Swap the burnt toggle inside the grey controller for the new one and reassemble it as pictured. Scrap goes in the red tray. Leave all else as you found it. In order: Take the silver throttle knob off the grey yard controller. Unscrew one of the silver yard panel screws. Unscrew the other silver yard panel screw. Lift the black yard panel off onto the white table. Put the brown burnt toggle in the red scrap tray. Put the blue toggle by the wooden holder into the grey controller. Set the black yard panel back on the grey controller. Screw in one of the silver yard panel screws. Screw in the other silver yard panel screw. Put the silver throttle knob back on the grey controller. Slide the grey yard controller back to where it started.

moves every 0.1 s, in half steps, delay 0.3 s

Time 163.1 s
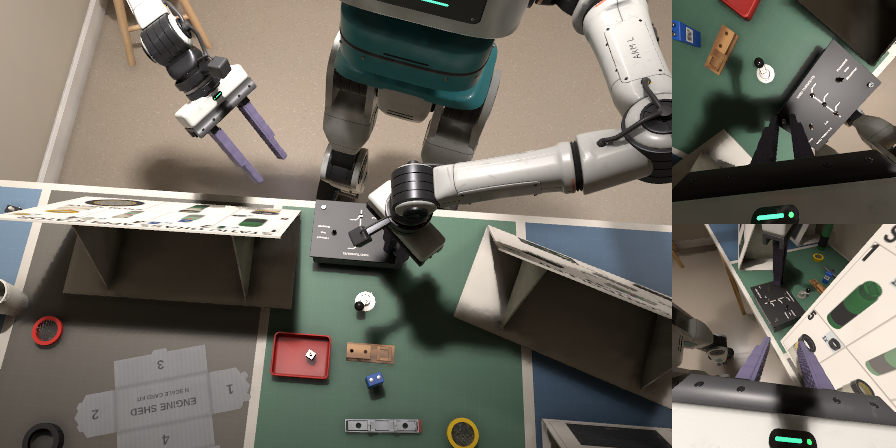C568 R471726367553572455435500424050e403667465 L526743333500600500437500578020e596649338

L500500500500386500500
L498500500500388500500
L500500500500388500500e489482504
L502500500500390498500
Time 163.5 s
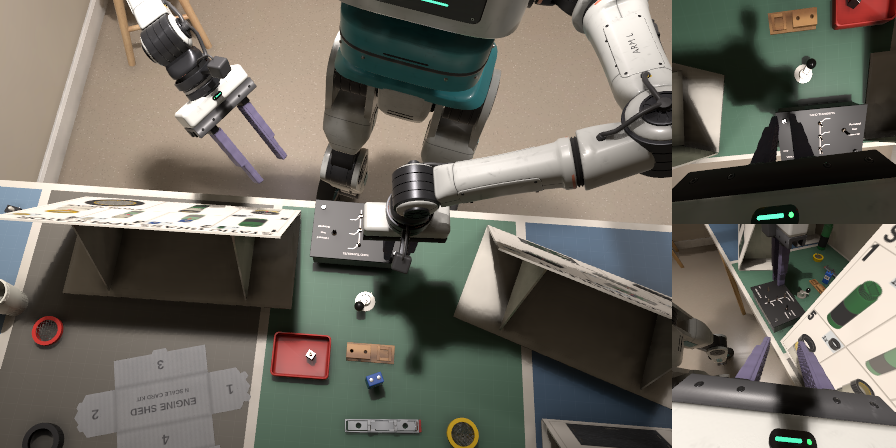C568 R471726367553572455435500424050e403667465 L526743333500600500400500493020e595646338

L500500500500402498500
L500500500500418500500
L500500500500442500500
L500500500500464500500
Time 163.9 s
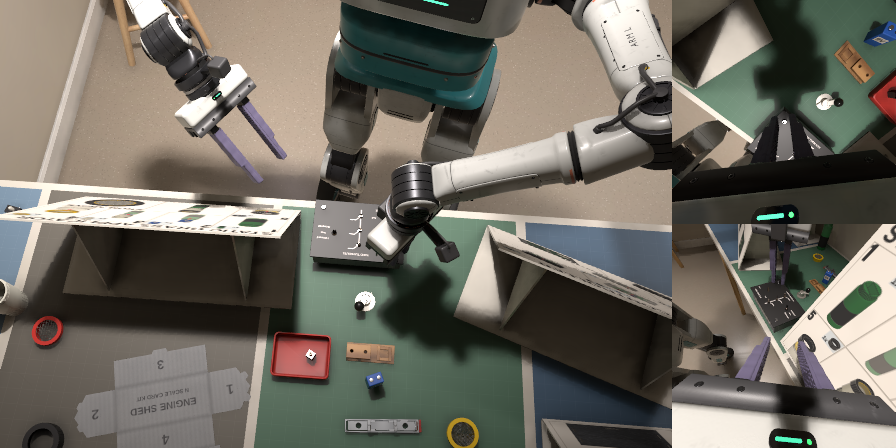C568 R471726367553572455435500424050e403667465 L526743333500600500431500428020e594643339

L500500500500484500500
L500500500500496500500
hold
hold
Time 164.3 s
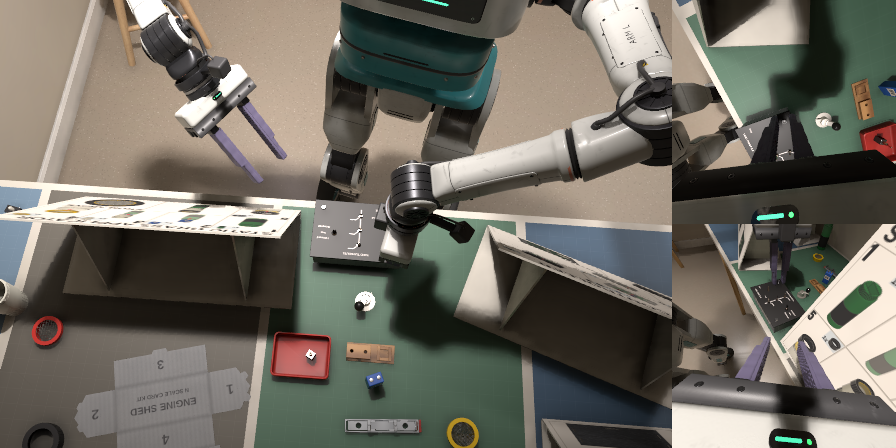C568 R471726367553572455435500424050e403667464 L526743333500600500472500404020e593641339

L500500500500500500480
hold
hold
hold
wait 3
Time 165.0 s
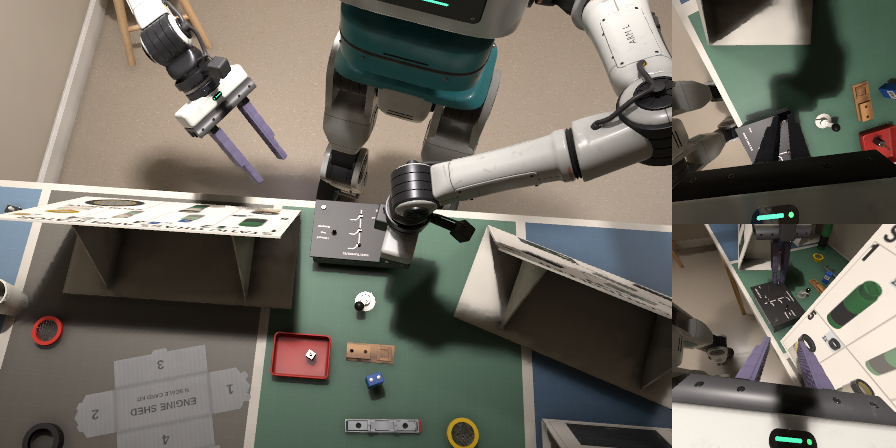C568 R471726367553572455435500424050e403667464 L526743333500600500473500404014e593641339

hold
L500500500500510500500
L500500500500530500500
L500500500500558500500
L500500500500588500500
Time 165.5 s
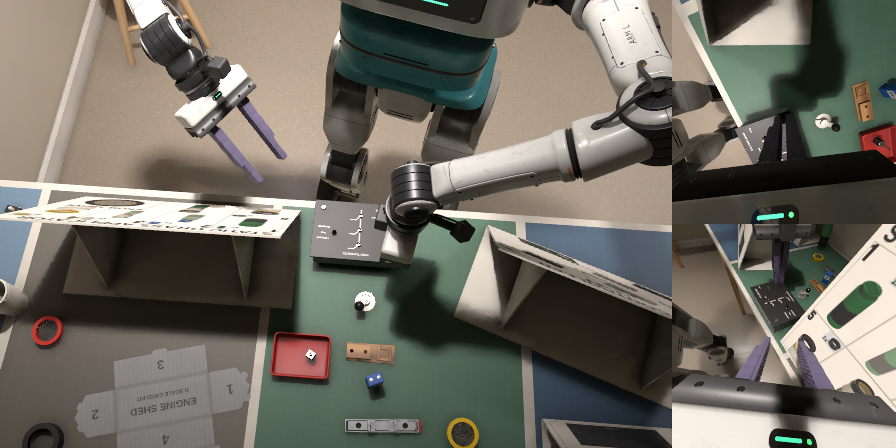C568 R471726367553572455435500424050e403667464 L526743333500600500472500404007e593641339

L500500500500606500500
L500500500500614500500e507510497
L500500500500618500500
L500500500500620500500
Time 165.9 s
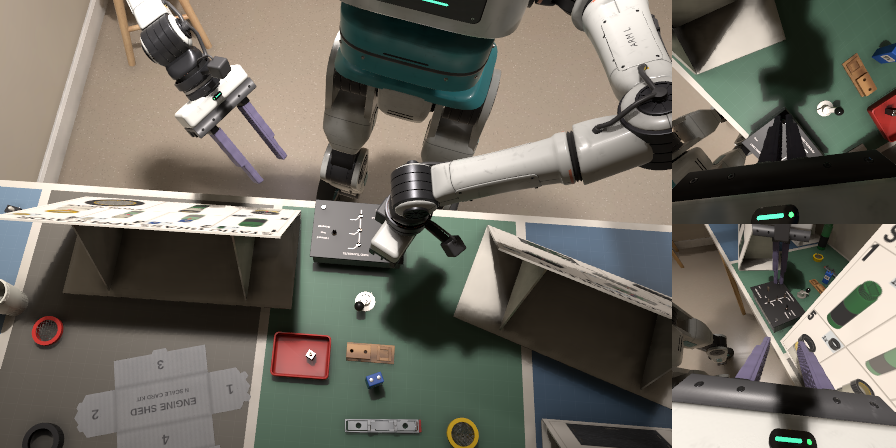C568 R471726367553572455435500424050e403667464 L526743333500600500435500424007e594643339

L500500500500620500500
L500500500500620500500
L500500500500618500500e504508499
L500500500500618500500
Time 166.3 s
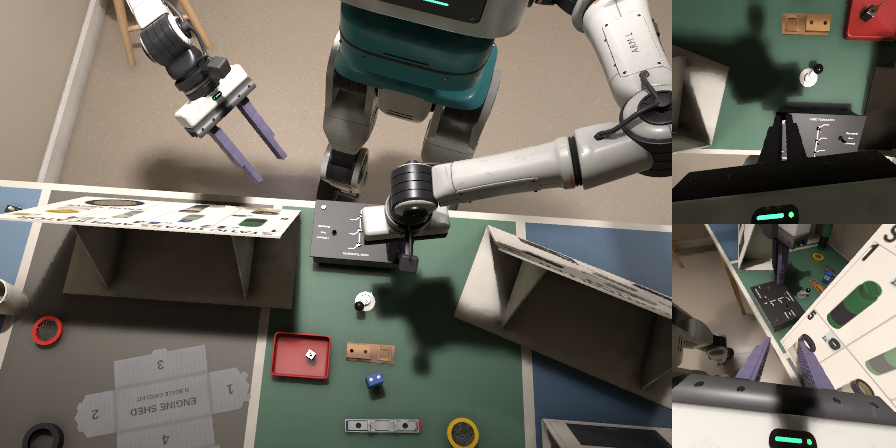C568 R471726367553572455435500424050e403667464 L526743333500600500400500501007e595646338

L500500500500620500500
L502500500500620500500
L502500500500618500500
L500500500500618500500e500502500
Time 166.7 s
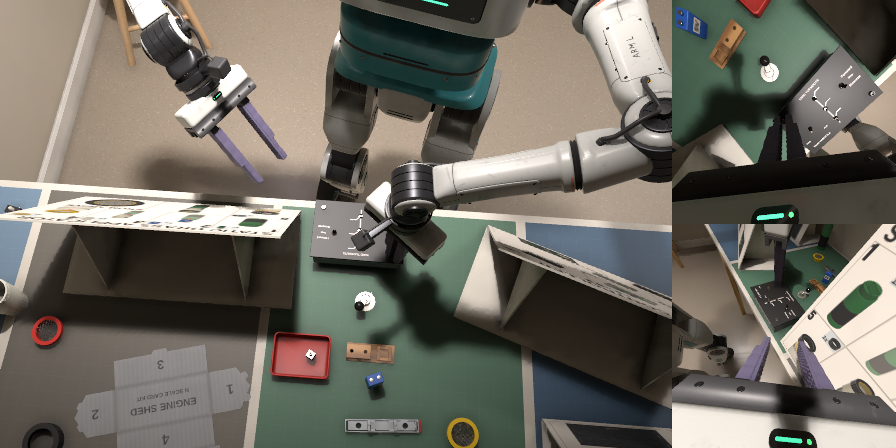C568 R471726367553572455435500424050e403667464 L526743333500600500439500579007e596649338

L500500500500620500500
L500500500500620500500
L500500500500618500500
L500500500500618500500
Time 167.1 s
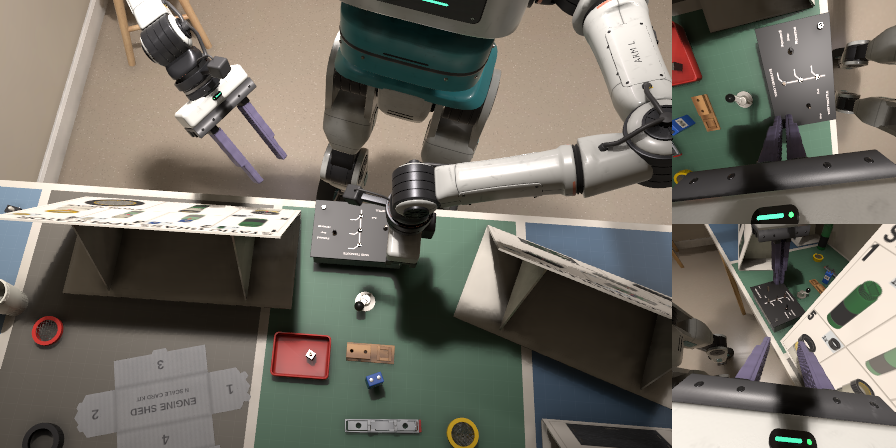C568 R471726367553572455435500424050e403667465 L526743333500600500512500599007e597651337

L500500498500620500500
L500500498500620500500e498502500
L500500500498618500500
L500500500498618500500
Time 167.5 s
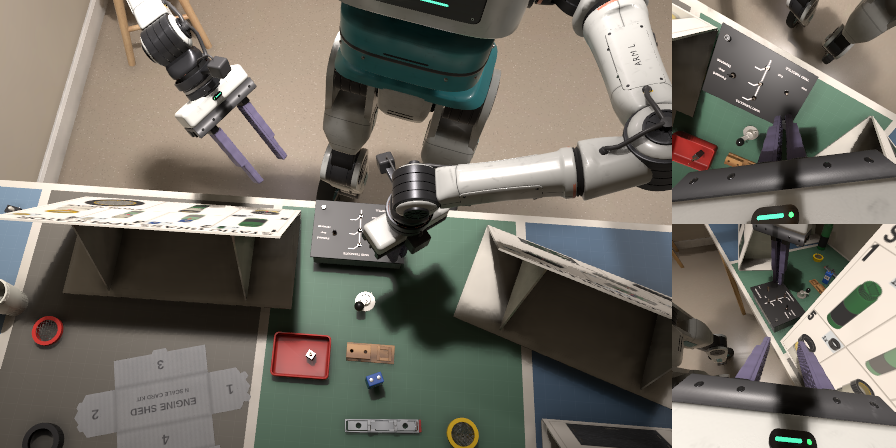C568 R471726367553572455435500424050e403667465 L526743333500600500591500542007e598654337

L500500500500618500500
L500500500500616500500
L500500500500600500510e498500500
L500500500500572500508
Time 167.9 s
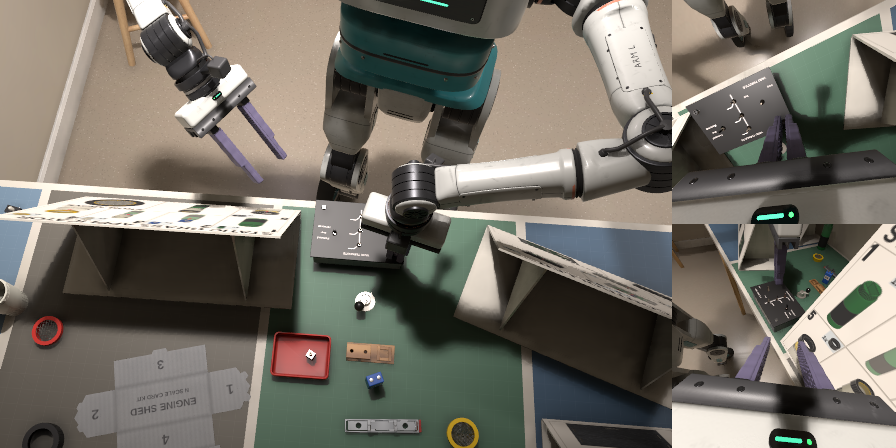C568 R471726367553572455435500424050e403667465 L526743333500600500589500455007e598655337

hold
L500500500500488500500
L500500500500446500500
L500500500500412500500
